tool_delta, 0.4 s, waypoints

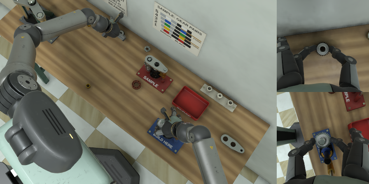R 108 1324 325, -30 88 36, 77 0 64, 37, tips 0 -29 145, 23 77 145, 0 26 147, -23 82 144. L -94 1424 840, 36 88 30, 64 0 -77, 32, tips 0 25 144, 23 -96 135, 0 -24 146, -23 -95 136. Base. Camera 1448, 0 94 34, 100 0 0

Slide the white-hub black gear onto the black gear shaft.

R500500499500500500485t500517495i500500500m500474490r500500500 L511500479500500500485t500485495i500509506m500524491r500509506 B500500500
